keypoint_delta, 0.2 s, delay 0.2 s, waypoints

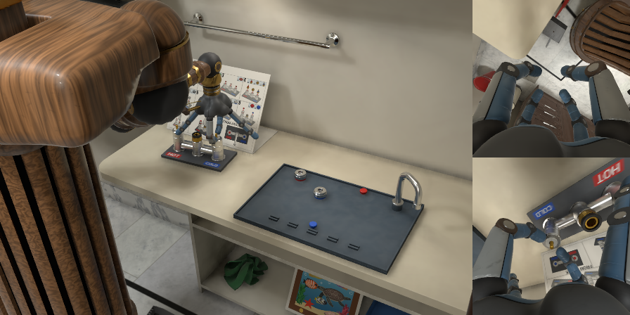R -134 964 1635, 0 100 0, 21 0 98, 35, tips 0 -27 163, 143 0 160, 0 27 163, -144 0 159. L -534 791 1472, 0 100 0, 77 0 -63, 60, tips 0 40 179, 39 0 179, 0 -40 179, -40 0 179. Base. Camera 1067, -3 54 84, 100 6 0

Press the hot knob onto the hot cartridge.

R500492501502500504500500495t500500500i503500497m500500500r498500498 L500500500497500503503500497i500500500m500500500r500500500 B500500500
